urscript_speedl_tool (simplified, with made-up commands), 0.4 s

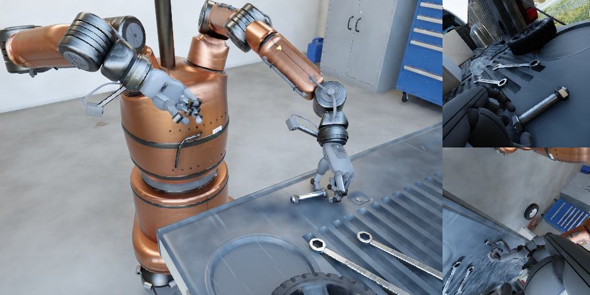R -47 293 560, 71 46 -53, 36 40 84, 27, tips 13 12 90, 13 67 92, 5 36 62, -8 34 55. L 213 489 597, -26 94 -23, -34 14 93, 23, tips 14 -15 90, 14 -64 91, 5 -37 60, -8 -34 54. Camera 1326, 0 52 85, 100 1 0

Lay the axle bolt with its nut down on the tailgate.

right: speedl(in_tool([0.000, 0.000, 0.000, 0.00, 0.00, 0.00]), a=5)
right: rq_move(170)
right: set_thumb([0.000, 0.000, 0.000])
right: set_index([0.000, 0.000, 0.000])
right: set_middle([0.000, 0.000, 0.000])
right: set_ring([0.000, 0.000, 0.000])
left: speedl(in_tool([0.009, -0.004, -0.025, 0.00, 0.00, 0.00]), a=5)
left: rq_move(184)
left: set_thumb([-0.002, -0.003, 0.000])
left: set_index([0.000, 0.000, 0.000])
left: set_middle([0.000, 0.000, 0.000])
left: set_ring([0.000, 0.001, 0.004])
